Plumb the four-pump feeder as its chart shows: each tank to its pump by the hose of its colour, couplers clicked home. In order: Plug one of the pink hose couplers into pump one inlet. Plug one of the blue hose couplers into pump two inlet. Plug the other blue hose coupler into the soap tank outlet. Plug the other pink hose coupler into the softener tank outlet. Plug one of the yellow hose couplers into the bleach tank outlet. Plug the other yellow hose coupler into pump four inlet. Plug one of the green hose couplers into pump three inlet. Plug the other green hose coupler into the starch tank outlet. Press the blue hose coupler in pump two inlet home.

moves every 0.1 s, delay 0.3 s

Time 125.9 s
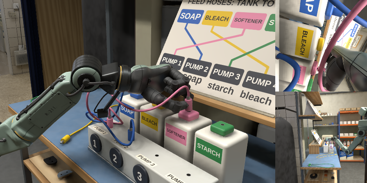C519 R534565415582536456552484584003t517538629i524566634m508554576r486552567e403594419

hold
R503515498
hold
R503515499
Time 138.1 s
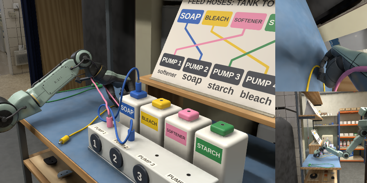C519 R490610523538587468571494570000t522548629i525564631m508552586r486549576e390593464

Rm500500496r500501497
R499504501m500500496r500501497
R498501504m500501497r500501497
R497498508497500501500
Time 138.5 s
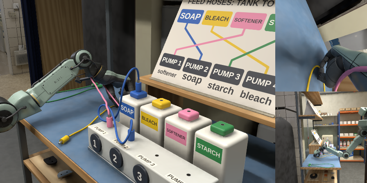C519 R490610523538587468571494570000t522548629i525564631m508552581r486549572e390593464

R494495517498498500500i505479485m500502499r500501498
R490492525498496500500t504524484m500501499r500501499
R485493533497494500500r500501499
R482496539497492500500
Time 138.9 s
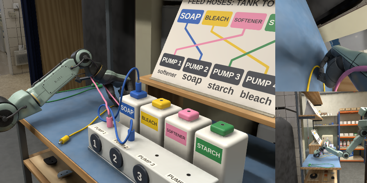C519 R490610524538587468571495571000t522547630i525563631m508553577r486550569e390592465

R476499541497489500500
R472499538497486501500
R467499533498483501500
R463499529498481501500
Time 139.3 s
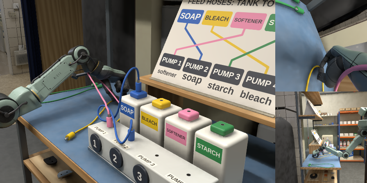C519 R485608534542587473563494577000t522548630i525563631m508554576r486551568e389591469

R460499521498480501500
R459499513498480502500
R459501502497480502500
R461502493497481502500
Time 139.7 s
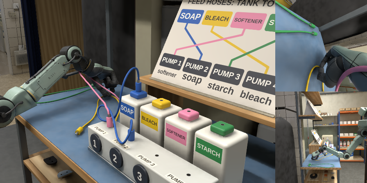C519 R471608551549586486538494592000t522548630i525563631m508554576r486552567e384593470

R468505488498485502500
R475505487498489502500
R484504489498493502500
R492503493499497501500t504523484
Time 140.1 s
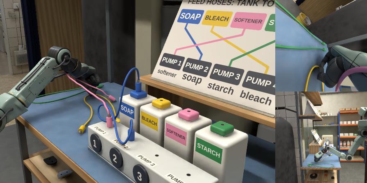C519 R453608554551586501506494600000t522548630i525563631m508554576r486552567e377598464

R497502496499499501500t502515489i503487489m500500502r500499503
Rt501499496i500503496m500499505r500499506
Rt500487500i498514499m500499511r500496509
Rt500485500i498516500m500500509r500497508
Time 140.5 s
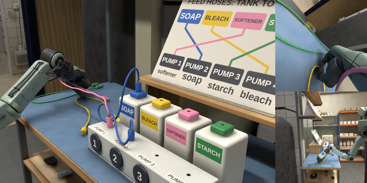C519 R445610550550586507494495600000t522548630i525563632m508554576r486552567e374602459

Rt499485502r500499506
Rt500492500i500505500m499500504
R500500501r500501502
R500499501i500499500r500500501
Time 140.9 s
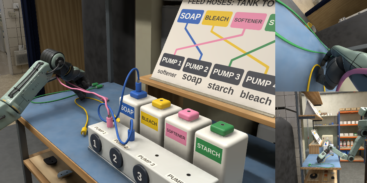C519 R445610550549587507493495600007t523538629i524575630m508553585r486548576e374602459

R499492500
R499485500t500501500
R500476500
R500470500t500502500
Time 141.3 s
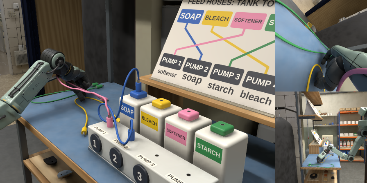C519 R445610550549587507494495600017t522531629i524580630m507553589r486549580e374602459

R500468500
R500473500
R500484500t500501499
R500495500
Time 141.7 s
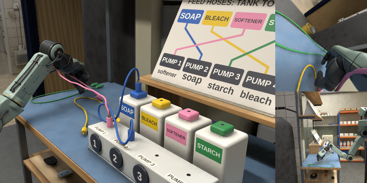C519 R445600550549587508493495600015t522532629i523580630m507553589r486548580e377599463

R500499501t499501500
hold
hold
hold
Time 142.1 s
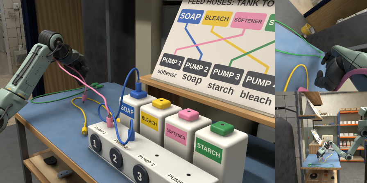C519 R445593550549587508493495600014t523533628i523580630m507553589r486548580e380597465

hold
hold
hold
hold
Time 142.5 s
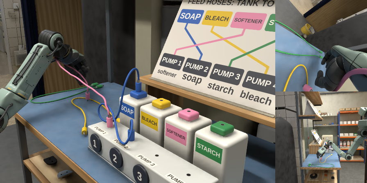C519 R445592550549587508493495600013t522534629i523580630m507553589r486548580e380597466

hold
hold
hold
hold
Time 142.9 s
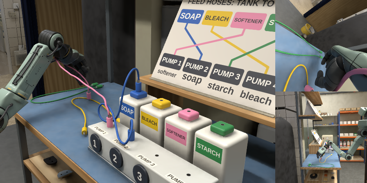C519 R445592550549587508493495600013t522534629i523580630m507553589r486548580e380597466

Rt501500500
hold
hold
hold
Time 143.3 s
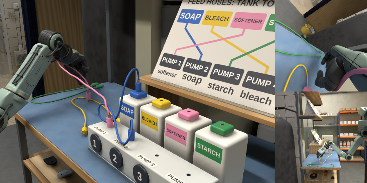C519 R445592550549587508493495600013t522534629i523580630m507553589r486548580e380597466

hold
hold
hold
Rt499499500
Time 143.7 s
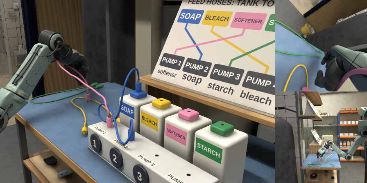C519 R445592550549587508493495600013t523534629i523580630m507553589r486548580e380597466

hold
hold
hold
hold
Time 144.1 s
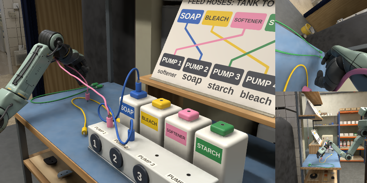C519 R445592550549587508493495600013t523534629i523580630m507553589r486548580e380597466

hold
hold
hold
R505498498501500496500t500500501
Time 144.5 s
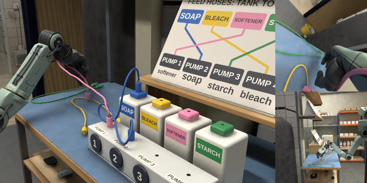C519 R445592550549587508493495600014t522533629i523580630m507553589r486548580e380597466

R510496495502500492500
R513495492503501489500
R515494491505501487500t500501500
R517492490506500485500
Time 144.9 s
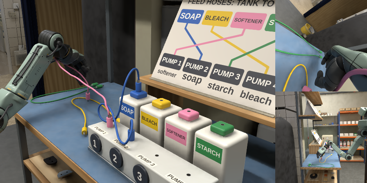C519 R446592550551586509493494600014t522533629i523580630m507553589r486548580e380597465

R518491488506500484500
R518489486506501483500t500500499
R517487485507501482500
R515486485507500481500
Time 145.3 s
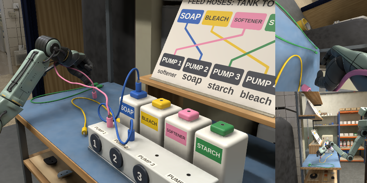C519 R453589546566574514491488599013t522534629i523580630m507553589r486548580e376601459

R513486484507500481500
R511487484507500482500
R509487485507500483500
R507488485506500484500
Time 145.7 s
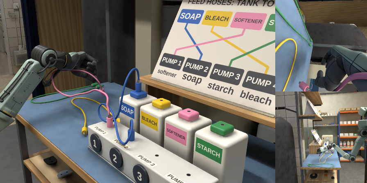C519 R460583541581555520488482598013t522534629i523580630m507553589r486548580e371606450

R505489486506500486500
R504491487505500488500
R503493490503500491500
R502496495502501495500
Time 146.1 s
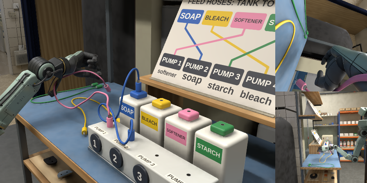C519 R466575533593527525481475595013t522534628i523579630m507553589r486548580e365609442

hold
hold
hold
hold
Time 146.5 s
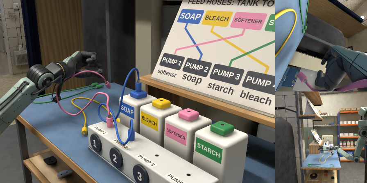C519 R467571529596512526478473594013t522534628i523579630m507553589r486548580e361610438

hold
hold
Rt500499500
hold
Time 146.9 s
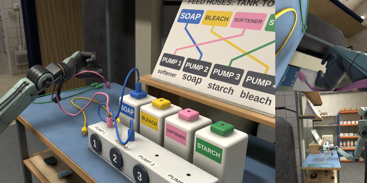C519 R467571529596512526478473594013t522534628i523580630m507553589r486548580e361610438

hold
hold
hold
hold
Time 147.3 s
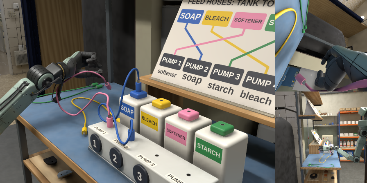C519 R467571529596512526478473594014t522533628i523580630m507553589r486548580e361610438

Rt500501500
hold
hold
hold
